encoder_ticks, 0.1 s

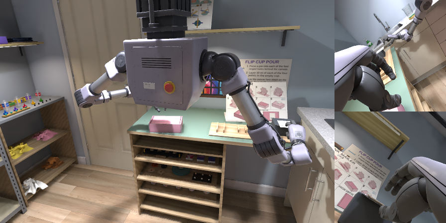R joints -4 32 57 3 58 31, 490 -504 913, 93 18 -32, 31 6 95, 29, tips 15 25 124, 22 69 126, 5 69 125, -11 40 66, -27 37 60. L joints -20 57 122 -77 58 112, 292 195 1014, 7 -34 -94, -19 92 -34, 17, tips 15 -24 124, 22 -68 125, 5 -44 74, -11 -40 66, -27 -38 60. Torso joints 741. Base. Camera -747 -381 1448, 83 43 -36, 45 -89 -4
2002,2407,2693,2086,2708,2398,29,15,25,124,22,69,126,5,69,125,-11,40,66,-27,37,60,1817,2697,3441,1171,2707,3326,17,15,-24,124,22,-68,125,5,-44,74,-11,-40,66,-27,-38,60,741,0,0,2048

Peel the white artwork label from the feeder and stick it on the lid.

2007,2406,2686,2092,2708,2391,30,15,24,124,23,70,126,5,69,125,-11,40,66,-27,37,60,1803,2713,3443,1183,2685,3319,17,15,-25,125,23,-68,125,5,-44,74,-11,-41,66,-27,-38,60,741,0,0,2048
